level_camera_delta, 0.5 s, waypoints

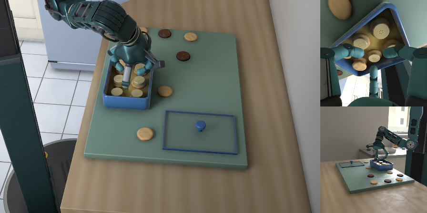R -54 843 932, -11 99 10, -92 -6 -38, 43, tips 0 -30 136, 26 15 136, -26 15 136. Base. Camera 1829, 3 72 70, 100 -4 0

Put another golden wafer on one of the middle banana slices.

R546516350492467488504t500498500i502501500m498501500 B500500500
